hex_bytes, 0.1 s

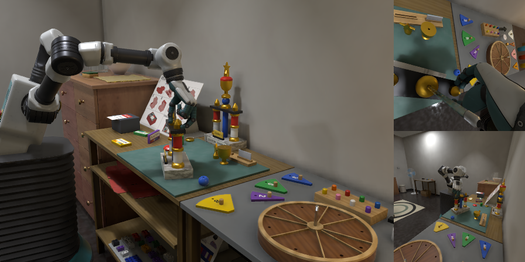R -64 285 1146, -36 93 -8, 92 34 -20, 31, tips 15 24 124, 24 70 125, 6 70 125, -10 40 66, -22 39 59. Base. Camera 1210, 0 27 96, 100 0 0

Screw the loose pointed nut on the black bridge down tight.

8008008007A472C5BFABC800800800800800800800800800800800800800800800800800800
